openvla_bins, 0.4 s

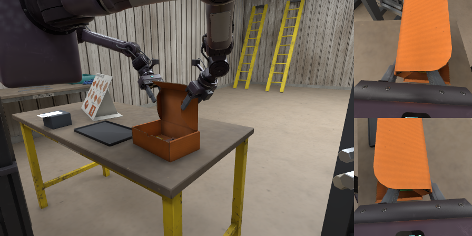R 51 -51 852, -42 61 67, 73 -21 65, 56. L -81 -90 988, 46 86 -24, -73 21 -64, 57. Base. Camera 1181, -2 -96 -28

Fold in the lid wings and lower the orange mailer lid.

128 128 128 128 128 128 129 128 128 129 128 128 128 131 128 128 128
